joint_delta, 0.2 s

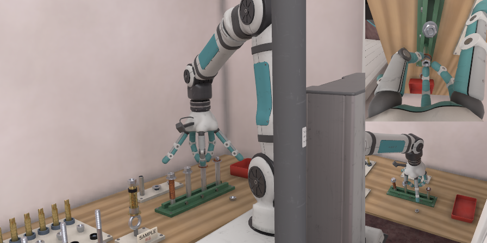R joints 27 1 119 0 60 24, 430 -190 940, 0 -1 -100, 62 -78 1, 26, tips 0 -21 147, 109 -35 133, 12 17 147, -13 17 147, -109 -35 133. Torso joints 538. Camera -417 850 1337, 65 -73 -20, -76 -65 -5

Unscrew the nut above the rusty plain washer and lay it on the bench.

R501502499501502769499t500500500i504499496m500500500r500500500l496499496
